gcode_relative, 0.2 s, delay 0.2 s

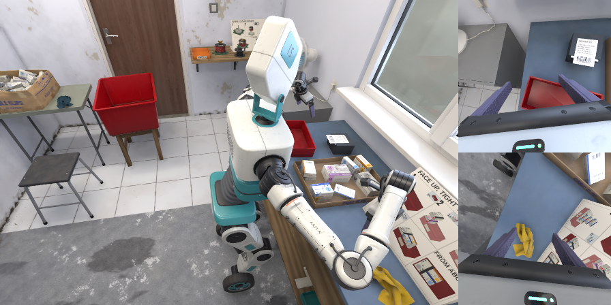R 411 -363 176, 10 -6 -99, 92 39 7, 96. L 468 421 197, 45 22 -87, 27 -96 -11, 128. Base. Camera -185 -707 955, 12 72 -68, 99 -15 1

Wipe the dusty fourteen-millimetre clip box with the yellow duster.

T1 G91 G1 X7.3 Y-32.5 Z-13.2 A-5.1 B-1.0 C2.3 S96.0
T2 G91 G1 X-2.2 Y-33.8 Z4.2 A-2.5 B3.2 C-1.5 S128.0
